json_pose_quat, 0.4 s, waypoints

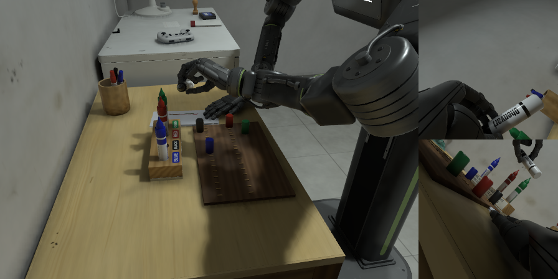R 370 -150 707, 35 20 -91, 79 45 41, 25, tips 46 87 63, 22 121 81, 4 129 86, -15 122 82, -34 103 72. L 504 -10 911, 77 -32 -56, -41 42 -81, 15, tips 12 -23 104, 20 -51 105, 5 -51 105, -8 -33 49, -18 -33 44. Base. Camera 555 682 1195, -13 -83 -54, -99 16 -1
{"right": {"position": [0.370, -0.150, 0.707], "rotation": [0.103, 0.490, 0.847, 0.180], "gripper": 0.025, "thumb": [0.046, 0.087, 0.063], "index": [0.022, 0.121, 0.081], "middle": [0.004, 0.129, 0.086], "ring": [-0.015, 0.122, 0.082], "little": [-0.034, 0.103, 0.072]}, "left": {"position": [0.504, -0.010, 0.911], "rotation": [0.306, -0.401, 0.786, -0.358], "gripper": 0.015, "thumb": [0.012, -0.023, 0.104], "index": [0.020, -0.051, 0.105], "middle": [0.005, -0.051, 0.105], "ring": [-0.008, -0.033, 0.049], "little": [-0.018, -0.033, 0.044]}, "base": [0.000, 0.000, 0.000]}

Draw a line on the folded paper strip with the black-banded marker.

{"right": {"position": [0.370, -0.151, 0.706], "rotation": [0.101, 0.490, 0.847, 0.179], "gripper": 0.024, "index": [0.023, 0.120, 0.081], "middle": [0.004, 0.126, 0.089], "ring": [-0.015, 0.121, 0.082]}, "left": {"position": [0.480, -0.088, 0.891], "rotation": [-0.004, -0.573, 0.655, -0.493], "gripper": 0.000, "thumb": [0.014, -0.040, 0.098], "index": [0.018, -0.042, 0.102], "middle": [0.005, -0.043, 0.101], "little": [-0.018, -0.034, 0.043]}}
